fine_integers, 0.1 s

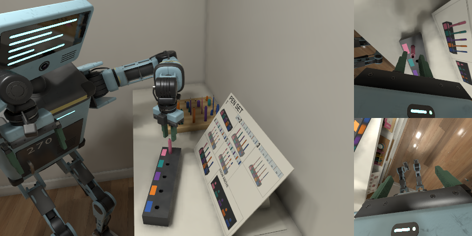R 347 -115 1065, 0 0 -100, 0 -100 0, 110. L 455 289 931, 0 -1 -100, 100 0 0, 30. Base. Camera 952 -259 1489, -54 65 -54, 79 62 -4
34728,-11478,106496,31414,-7,-2,11000,45542,28901,93051,22181,22165,-60,3029,0,0,0

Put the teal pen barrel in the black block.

34708,-11471,106527,31414,-6,4,11000,44039,31951,95546,22469,21871,-58,3029,-5,-4,1
